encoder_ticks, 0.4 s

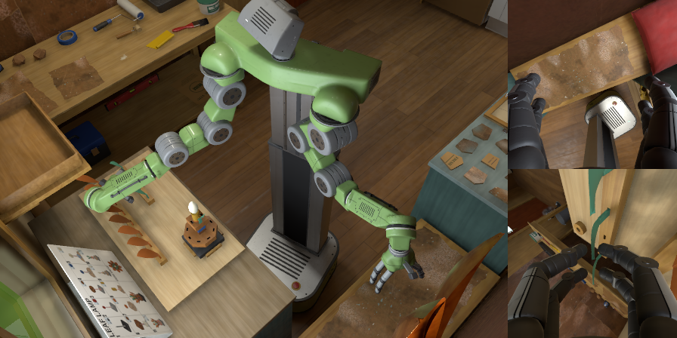R joints 28 21 50 11 9 -139 23, 380 -540 128, -67 -39 -63, 73 -19 -66, 13, tips 18 -14 147, 18 15 147, -18 16 146, -18 -15 147. L joints 65 -45 91 69 132 131 -153, 236 534 190, 9 19 -98, 77 -64 -5, 126, tips 18 74 147, 18 -74 147, -18 -74 147, -18 74 147. Torso joints 809. Base. Camera 911 535 1540, -48 -37 -80, -55 83 -6
2362,2285,2618,2170,2155,464,2315,13,18,-14,147,18,15,147,-18,16,146,-18,-15,147,2792,1541,3084,2837,3555,3538,306,126,18,74,147,18,-74,147,-18,-74,147,-18,74,147,809,0,0,2048

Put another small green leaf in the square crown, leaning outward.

2362,2286,2616,2169,2154,464,2315,0,18,-6,147,18,7,147,-18,10,146,-18,-7,147,2792,1541,3084,2837,3555,3538,306,126,18,74,147,18,-74,147,-18,-74,147,-18,74,147,809,0,0,2048
